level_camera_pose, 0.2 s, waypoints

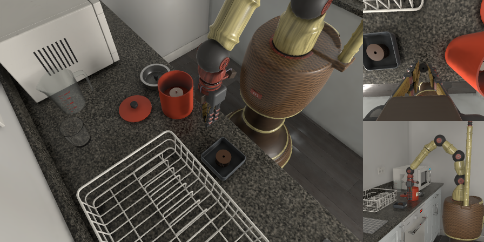R 61 695 465, 0 100 1, -61 -1 79, 24. Base. Camera 1666, -4 84 54, 100 4 0
R515674366500600501439499579024 B500500500

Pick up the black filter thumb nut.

R514663367500600501430500572017
